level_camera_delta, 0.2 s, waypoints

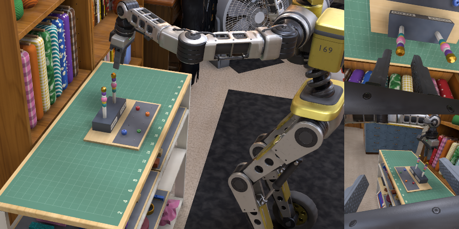R 285 744 2000, -58 9 -81, -77 -41 50, 110. L -156 908 1712, -17 98 4, -32 -2 -95, 32. Camera 1864, 2 55 84, 100 -4 0

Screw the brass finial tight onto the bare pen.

R500500500500500500500 L532492492504501513503
